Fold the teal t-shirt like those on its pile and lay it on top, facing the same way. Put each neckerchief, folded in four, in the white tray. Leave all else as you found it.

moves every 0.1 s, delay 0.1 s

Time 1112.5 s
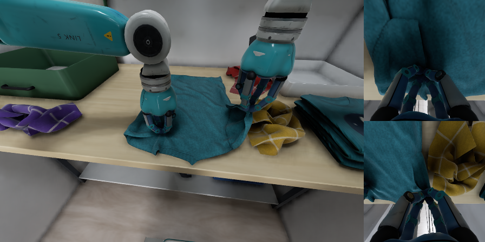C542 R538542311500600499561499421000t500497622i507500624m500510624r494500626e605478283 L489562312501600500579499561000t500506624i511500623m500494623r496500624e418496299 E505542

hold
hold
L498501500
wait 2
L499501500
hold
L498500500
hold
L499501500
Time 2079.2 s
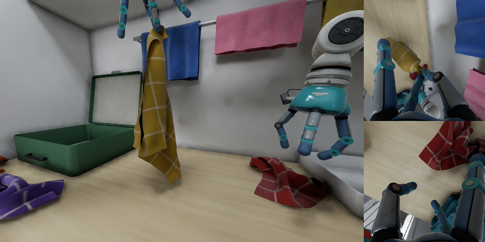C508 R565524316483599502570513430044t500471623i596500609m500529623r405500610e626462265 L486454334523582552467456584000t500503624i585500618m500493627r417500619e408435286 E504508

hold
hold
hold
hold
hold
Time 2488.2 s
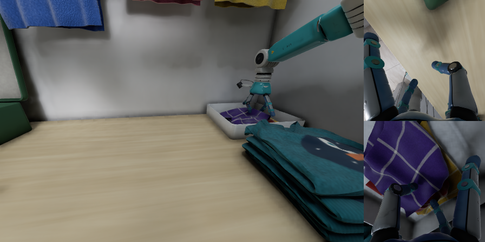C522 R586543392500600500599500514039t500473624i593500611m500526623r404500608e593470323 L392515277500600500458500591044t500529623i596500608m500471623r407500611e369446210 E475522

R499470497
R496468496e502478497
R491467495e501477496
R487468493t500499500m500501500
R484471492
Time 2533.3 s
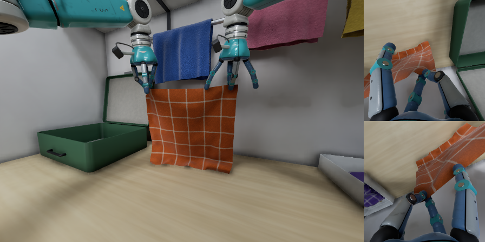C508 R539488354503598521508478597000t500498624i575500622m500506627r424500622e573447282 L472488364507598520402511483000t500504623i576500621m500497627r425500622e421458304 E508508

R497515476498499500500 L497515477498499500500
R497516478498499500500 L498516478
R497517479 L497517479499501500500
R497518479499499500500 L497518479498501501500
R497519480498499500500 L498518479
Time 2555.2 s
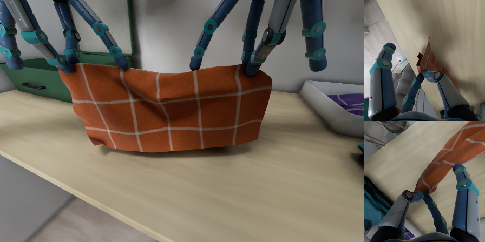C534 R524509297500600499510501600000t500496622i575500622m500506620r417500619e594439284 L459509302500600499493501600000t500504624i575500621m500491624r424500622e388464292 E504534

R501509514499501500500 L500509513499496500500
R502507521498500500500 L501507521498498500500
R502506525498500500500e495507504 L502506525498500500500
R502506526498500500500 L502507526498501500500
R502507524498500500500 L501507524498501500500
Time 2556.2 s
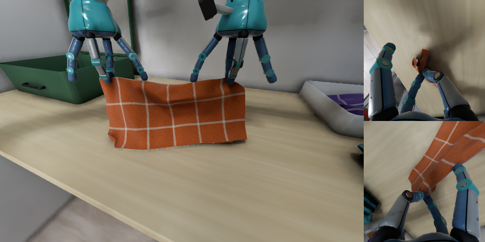C534 R526520320500600490511510599000t500496621i575500622m500506620r417500619e589450289 L461520325500600490491510599000t500504624i575500621m500491624r424500622e396471296 E504534

R502512519498500500500 L502512519498503500500
R501513518498500500500 L501513518498503500500
R501514518498500500500 L501514518498503500500
R501515517498500500500 L501515517497503500500
R501516517498500500500 L501515516497503500500
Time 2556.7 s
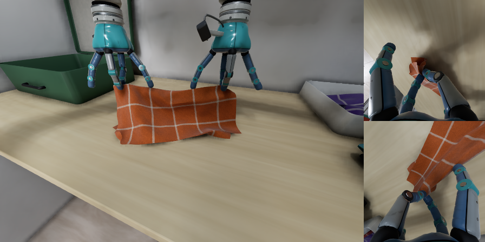C534 R527528330499599485511515598000t500496621i575500622m500506620r417500619e583459292 L462528336499599485496515599000t500504624i575500621m500491624r424500622e403474299 E504534

R501516516497500500500 L501516516498503500500
R501516516497500500500 L501516516498502499500
R501517515498500500500 L501516515498502499500
R501517515498500500500 L501517514498503500500
R501517514498500500500 L501518514498503500500
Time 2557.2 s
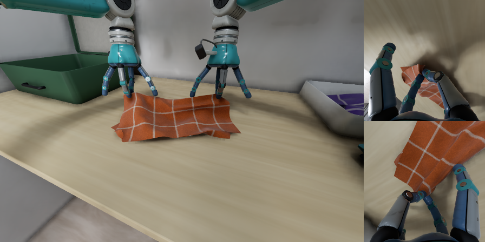C534 R528538339499598480511520597000t500496621i575500622m500506620r417500619e573468294 L462538344499598479501521598000t500504624i575500621m500491624r424500622e413479301 E504534

R501517511498500500500 L501516512498503500500
R501516509498500500500 L501514509498503499500
R501512507 L501511506499503499500
R500508503 L500509503500502500500
L500504501
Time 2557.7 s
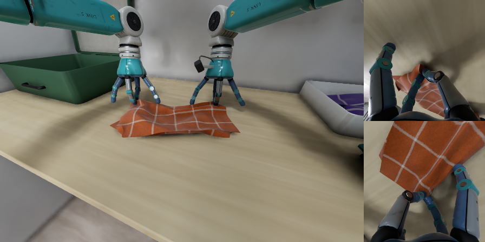C534 R528547345498597476511524596000t500497621i575500622m500506620r417500619e557479292 L463546350499597476507524597000t500504624i575500621m500491624r424500622e424483303 E504534

R500500500500500500500
hold
hold
R501498499
hold
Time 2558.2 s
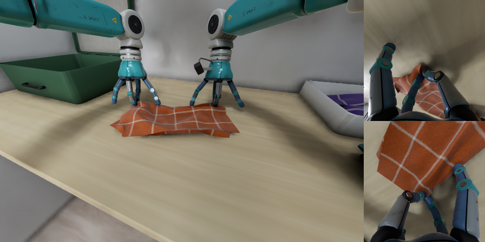C534 R528548345498597476511524596000t500497621i575500622m500506621r417500619e552481291 L463547350499597476507524597000t500504624i575500621m500491624r424500622e425484303 E504534

hold
hold
hold
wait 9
R500494499 L500494498500500499500
R500489498500500501500 L500489498
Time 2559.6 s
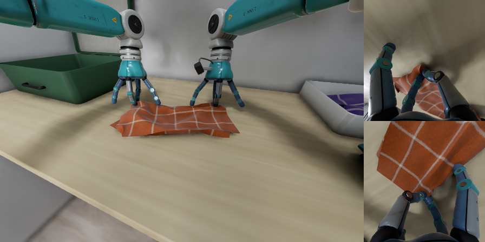C534 R528547345498597476511524596000t500498621i575500622m500506620r417500619e553480291 L463547350499597476507524597000t500504624i575500621m500491624r424500622e425484303 E504534

R500483496501501502500 L499483497501499498500
R501480495501501503500t500522482 L499480495501498498500
R500476494502500503500 L499477494501498497500
R499474492502500503500 L499475493501499497500
R500474491501501503500 L498474492501499497500
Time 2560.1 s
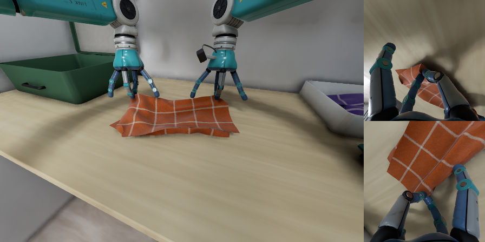C534 R528539343495597478510523597000t500498621i575500622m500506621r417500619e566473293 L463539349503597477506523597000t500504624i575500621m500491624r424500622e419480302 E504534

R501475490501501503500 L499474491501498497500
R500475490501500504500 L499475490500498497500
R500475490500500504500 L499475489499499497500
R500474489499500503500e514482497 L499474489499500497500
R499473487499500502500e513483497 L499474487499500497500
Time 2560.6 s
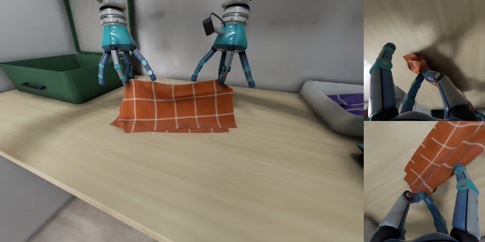C534 R528526339488597480510522597000t500498621i575500622m500506621r417500619e579464293 L462525344509597478505522598000t500504624i575500621m500491624r424500622e409475301 E504534

R499474485499501503500e514487497 L498475485498500497500
R499476484499500503500e514487496 L498476485498500497500
R499480484499500503500 L499479484498500497500
R498480483499500503500 L499480483
R499485482498500502500 L499485482498500498500
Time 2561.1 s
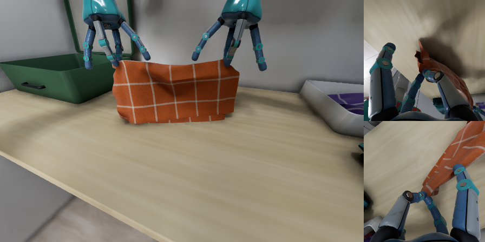C534 R527513331483596478509523597000t500498621i575500622m500506621r417500619e587455290 L462512336514596476506524597000t500504624i575500621m500491624r424500622e402470299 E504534

R499488481498500502500 L499488481498500498500
R499490480498500502500 L498490480498500499500
R499490478498500501500 L498490478498500499500
R499491476498500501500 L499491476498500499500
R498492476498500501500 L498492476498500499500
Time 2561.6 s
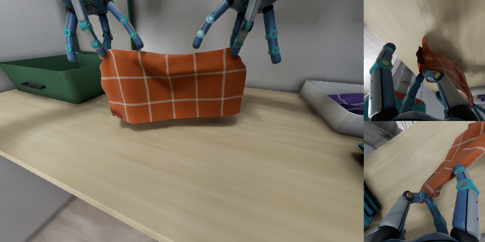C534 R526506321480595475508527596000t500498620i575500622m500506621r417500619e594452288 L461506326517595473507527596000t500504624i575500621m500491624r424500622e396468296 E504534

R498493475498500501500 L498493475498500499500
R498493474498500501500 L498494474498500499500
R498495474498500501500 L499495474498500499500
R498496476498500501500e508494495 L499496476498500499500
R499498481 L499497481498500499500
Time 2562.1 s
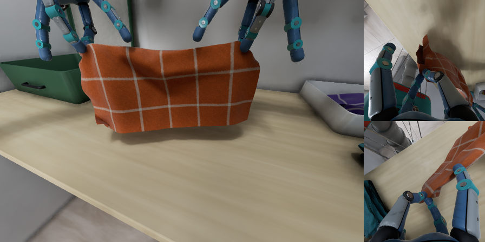C534 R525503307478594472508530595000t500498620i575500622m500506621r417500619e600450285 L460503312518594470507530595000t500504624i575500621m500491624r424500622e389468292 E504534

R499498486 L499498486
R499499492 L499499492499500500500
hold
hold
hold
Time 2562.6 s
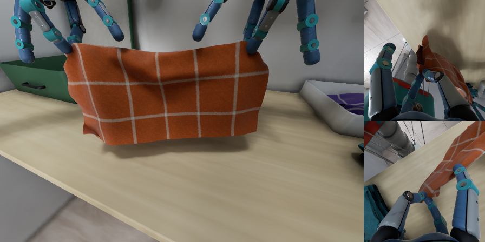C534 R525503301478593471508531595000t500498620i575500622m500506621r417500619e602448284 L459503306519593468507532595000t500504624i575500621m500491624r424500622e386468291 E504534

hold
hold
hold
hold
hold
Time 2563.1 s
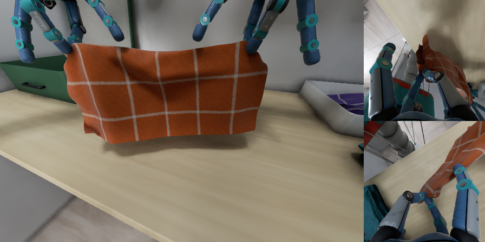C534 R525503301478593471508531595000t500498620i575500622m500506621r417500619e602448284 L459503306519593467507532595000t500504624i575500621m500491624r424500622e386468291 E504534

hold
hold
hold
hold
hold
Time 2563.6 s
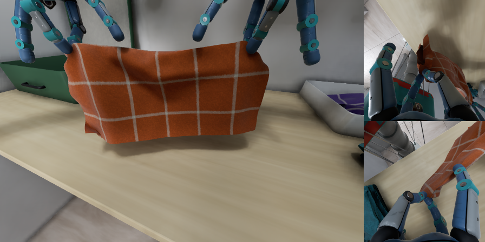C534 R525503301478593471508531595000t500499620i575500622m500506621r417500619e602448284 L459503306519593467507532595000t500504624i575500621m500491624r424500622e386468291 E504534

hold
hold
hold
hold
hold
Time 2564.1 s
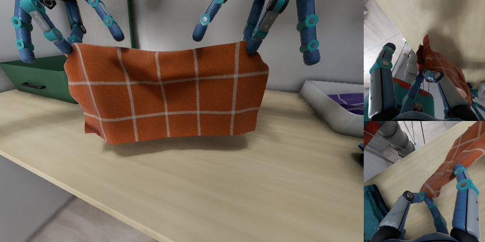C534 R525503301478593471508531595000t500499620i575500622m500506621r417500619e602448284 L459503306519593467507532595000t500504624i575500621m500491624r424500622e386468291 E504534

hold
hold
R500498502501501500500 L500498503502499501500
R501497507502501499500 L501497507503498502500
R501496512504502497500 L501496512504496503500
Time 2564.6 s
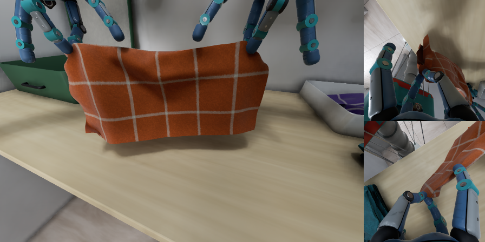C534 R525503302477593472508531595000t500499620i575500622m500506621r417500619e602448284 L459503307518593469506531595000t500504624i575500621m500491624r424500622e386468291 E504534

R501496516505503496500 L501497516505495503500
R501496518506504495500 L501496519506495504500
R501497520507505495500 L502496520507494504500
R501497521507505495500 L502497520507493504500
R501497521507504495500 L502498521507493505500
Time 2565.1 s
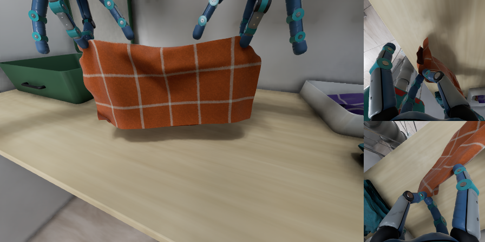C534 R526502311483597482516521596000t500498620i575500622m500506621r417500619e598445285 L460502317515597479496521598000t500504624i575500621m500491624r424500622e390465293 E504534

R501497522507504495500 L502498522507493505500
R502498521507504495500 L502498521507494504500
R502499521507504496500 L501498521508495503500
R501499521507504498500 L501498521508497502500
R501499521507503498500 L501499521507497501500
